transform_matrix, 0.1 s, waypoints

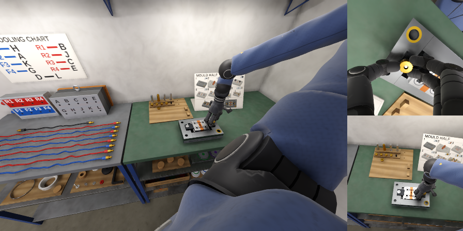R 343 -645 64, 0 1 -100, 3 100 1, 14, tips 0 -20 158, 15 18 159, -15 15 159. Base. Head -44 40. Camera 114 -68 609, 55 -52 -65, -69 -72 0
matrix: -0.999 0.034 -0.001 0.343 0.034 0.999 0.007 -0.645 0.002 0.007 -1.000 0.064; gripper: 0.014; thumb: 0.000 -0.020 0.158; index: 0.015 0.018 0.159; middle: -0.015 0.015 0.159
base: 0.000 0.000 0.000
head: -0.761 0.699

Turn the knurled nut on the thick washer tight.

matrix: -0.899 0.437 -0.006 0.341 0.437 0.899 0.003 -0.645 0.007 0.000 -1.000 0.064; gripper: 0.000; thumb: 0.000 -0.005 0.149; index: 0.015 0.004 0.152; middle: -0.015 0.002 0.153
head: -0.747 0.701
